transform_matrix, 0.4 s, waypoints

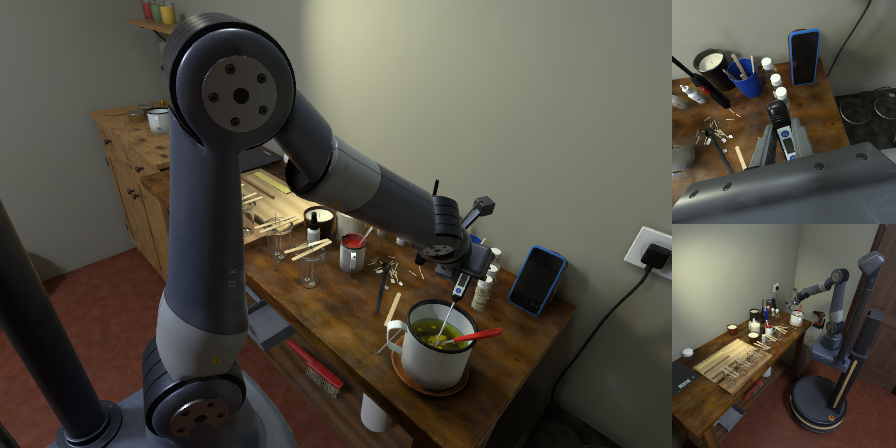R 542 -125 173, 69 -4 -72, 7 -99 12, 23. Base. Camera -37 -328 618, 61 58 -54, 71 -71 4
matrix: 0.719 0.074 0.691 0.542 0.136 -0.990 -0.035 -0.125 0.681 0.119 -0.722 0.173; gripper: 0.023
base: 0.000 0.000 0.000

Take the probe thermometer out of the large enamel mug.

matrix: 0.723 0.106 0.682 0.550 0.165 -0.986 -0.023 -0.116 0.670 0.129 -0.731 0.254; gripper: 0.014
